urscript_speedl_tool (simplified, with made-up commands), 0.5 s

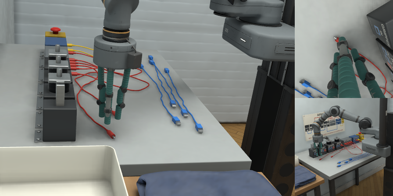R -53 435 946, -1 100 0, -90 -1 -43, 32. Base. Camera 495, 4 37 93, 99 -10 0

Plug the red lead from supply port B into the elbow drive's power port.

speedl(in_tool([-0.007, -0.003, 0.080, 0.00, 0.00, 0.01]), a=5)
rq_move(191)
set_base([0.000, 0.000, 0.000])
